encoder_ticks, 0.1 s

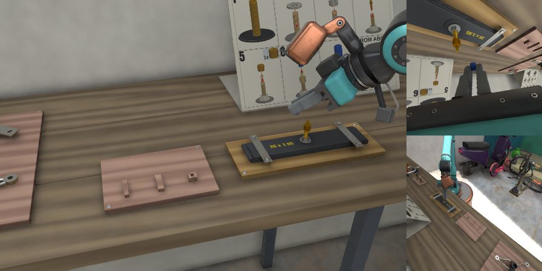R joints -22 -18 127 0 26 0, 571 210 112, 66 27 -70, -38 93 0, 10. Camera 151 756 504, 65 -50 -57, -61 -79 -1
1793,1840,3489,2049,2342,2050,10

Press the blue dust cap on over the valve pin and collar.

1817,1820,3515,2051,2339,2041,7
